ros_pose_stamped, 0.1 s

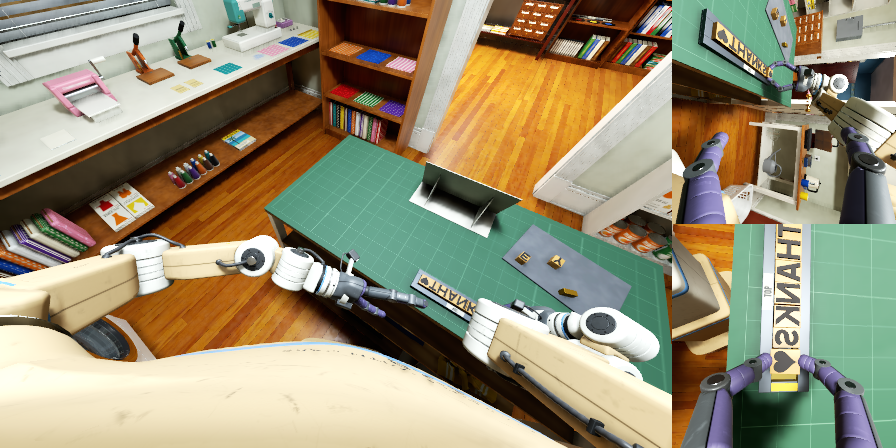R 287 -386 901, 23 27 -94, 89 -44 9, 27, tips 0 -21 145, 0 23 146. L 230 -93 1051, -8 -94 -34, -3 -34 94, 126, tips 0 75 146, 0 -74 147. Base. Head 10 55. Camera 86 12 1543, 56 10 -82, 17 -98 0
right_pose: {position: {x: 0.2872, y: -0.3857, z: 0.9014}, orientation: {x: -0.832, y: -0.525, z: -0.171, w: 0.052}}
right_gripper: {position: 0.0272}
right_thumb: {thumb_x: 0.0000, thumb_y: -0.0210, thumb_z: 0.1454}
right_index: {index_x: 0.0000, index_y: 0.0228, index_z: 0.1459}
left_pose: {position: {x: 0.2301, y: -0.0934, z: 1.0514}, orientation: {x: 0.818, y: -0.036, z: -0.021, w: 0.573}}
left_gripper: {position: 0.1261}
left_thumb: {thumb_x: 0.0000, thumb_y: 0.0745, thumb_z: 0.1460}
left_index: {index_x: 0.0000, index_y: -0.0740, index_z: 0.1466}
base: {forward: 0.0000, left: 0.0000, turn_left: 0.000}
head: {pan: 0.175, tilt: 0.959}

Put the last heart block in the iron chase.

right_pose: {position: {x: 0.2895, y: -0.3844, z: 0.8977}, orientation: {x: -0.837, y: -0.520, z: -0.151, w: 0.084}}
right_gripper: {position: 0.0123}
right_thumb: {thumb_x: 0.0000, thumb_y: 0.0045, thumb_z: 0.1339}
right_index: {index_x: 0.0000, index_y: -0.0153, index_z: 0.1269}
left_pose: {position: {x: 0.2298, y: -0.0932, z: 1.0514}, orientation: {x: 0.818, y: -0.037, z: -0.021, w: 0.573}}
left_index: {index_x: 0.0000, index_y: -0.0741, index_z: 0.1465}
base: {forward: 0.0000, left: -0.0001, turn_left: 0.000}
head: {pan: 0.173, tilt: 0.959}
